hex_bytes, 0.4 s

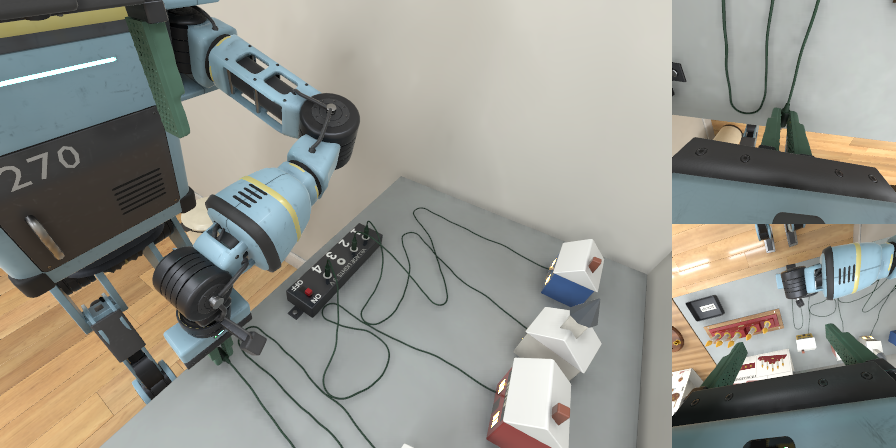R -154 106 183, 0 100 0, 61 -1 79, 110. L -183 536 265, -7 100 6, -67 0 -74, 11. Base. Camera 1390, 1 67 74, 100 -2 0

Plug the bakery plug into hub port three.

8008008008008008000008225415A47C6C338B9FFF800800800
